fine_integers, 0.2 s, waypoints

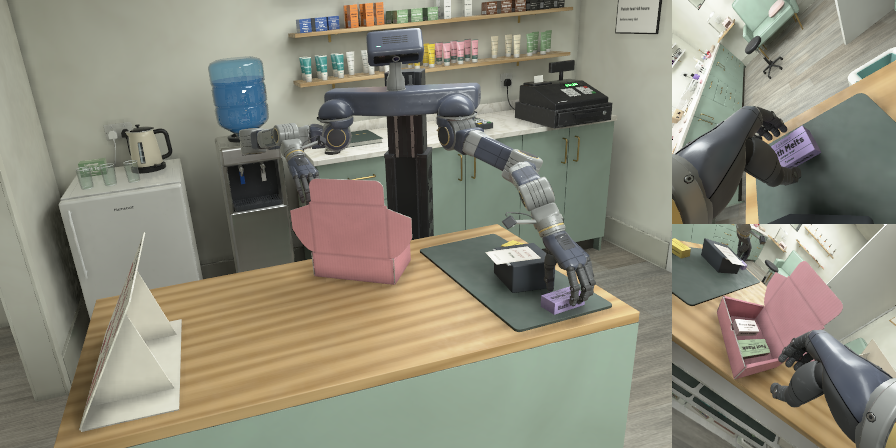R 460 -161 1033, 16 14 -98, 72 66 21, 35, tips 15 22 124, 21 72 125, 4 72 126, -12 72 122, -27 74 109. L 677 530 904, -2 1 -100, -75 -67 0, 61, tips 15 -9 125, 21 -85 125, 4 -86 125, -13 -86 122, -28 -87 110. Base. Camera 1919 463 1555, -87 -34 -35, -33 94 -8
45980,-16080,103331,12247,27830,2938,3501,1475,2179,12424,2113,7187,12530,409,7172,12569,-1241,7201,12171,-2742,7389,10931,67739,52962,90421,-28644,12834,282,6125,1518,-930,12456,2091,-8496,12544,387,-8614,12520,-1250,-8587,12159,-2751,-8705,10969,0,0,0

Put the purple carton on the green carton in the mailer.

45954,-16063,103349,12246,27828,2945,3503,1464,2218,12454,2106,7197,12603,410,7168,12572,-1244,7197,12173,-2710,7467,10877,67733,52976,89220,-28633,12831,285,6020,1512,-962,12456,2092,-8435,12544,386,-8522,12519,-1254,-8532,12159,-2766,-8692,10964,2,-4,-1
